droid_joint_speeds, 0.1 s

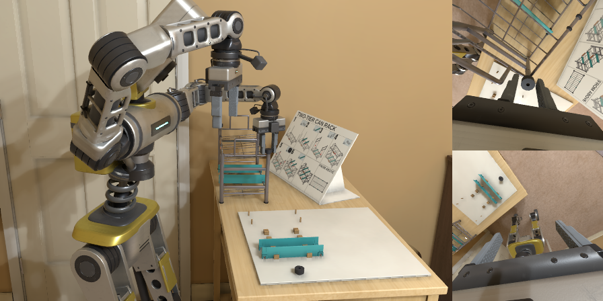R joints 147 30 -105 100 -40 98 -114, 326 -102 476, 0 0 -100, 0 -100 0, 110. L joints 105 101 -100 110 -91 94 141, 301 493 211, 1 0 -100, 74 68 0, 36. Torso joints 456. Base. Camera 656 -1127 742, -29 91 -31, 95 31 1

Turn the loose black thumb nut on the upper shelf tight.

[0.00, 0.00, 0.00, 0.00, 0.00, 0.00, 0.00, 0.00, -0.02, 0.00, 0.02, 0.00, 0.00, 0.00, -0.26, 1.00, 0.000, 0.000, 0.000, 0.00]
